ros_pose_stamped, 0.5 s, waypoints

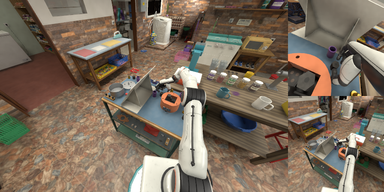R 767 77 45, -23 10 -97, 41 91 0, 26, tips 23 34 155, 23 99 157, 9 62 106, -14 57 94, -30 56 85. Base. Camera 24 167 730, 70 9 -71, 13 -99 0
pose: {position: {x: 0.7669, y: 0.0766, z: 0.0449}, orientation: {x: -0.209, y: -0.969, z: -0.026, w: 0.126}}
gripper: {position: 0.0258}
thumb: {thumb_x: 0.0233, thumb_y: 0.0335, thumb_z: 0.1549}
index: {index_x: 0.0235, index_y: 0.0990, index_z: 0.1565}
middle: {middle_x: 0.0091, middle_y: 0.0621, middle_z: 0.1057}
ring: {ring_x: -0.0140, ring_y: 0.0571, ring_z: 0.0935}
little: {little_x: -0.0305, little_y: 0.0556, little_z: 0.0847}
base: {forward: 0.0000, left: 0.0000, turn_left: 0.000}

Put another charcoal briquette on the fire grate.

pose: {position: {x: 0.7671, y: 0.0757, z: 0.0446}, orientation: {x: -0.209, y: -0.969, z: -0.026, w: 0.126}}
gripper: {position: 0.0145}
thumb: {thumb_x: 0.0245, thumb_y: 0.0415, thumb_z: 0.1550}
index: {index_x: 0.0247, index_y: 0.0928, index_z: 0.1565}
middle: {middle_x: 0.0091, middle_y: 0.0622, middle_z: 0.1054}
ring: {ring_x: -0.0140, ring_y: 0.0572, ring_z: 0.0931}
little: {little_x: -0.0303, little_y: 0.0561, little_z: 0.0842}
